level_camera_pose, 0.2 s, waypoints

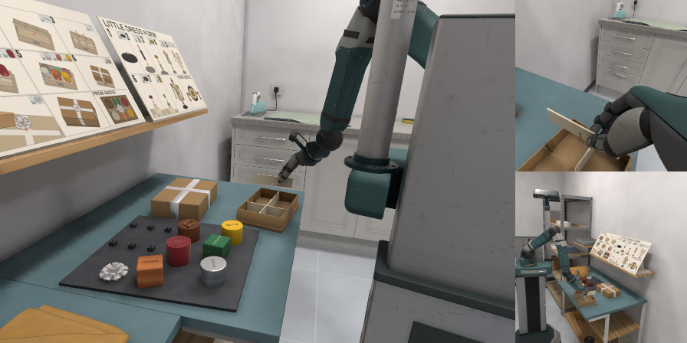R 102 336 1010, -56 83 2, 13 6 99, 0, tips 16 40 124, 22 52 122, 6 51 120. Base. Camera 439, 2 30 95, 100 -6 0
R526584503444583502513506599000t500500500i500500500m500500500 B500500500

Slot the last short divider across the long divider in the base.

R525584502444583501512507599000t501517493i498491495m499491494 B468500482
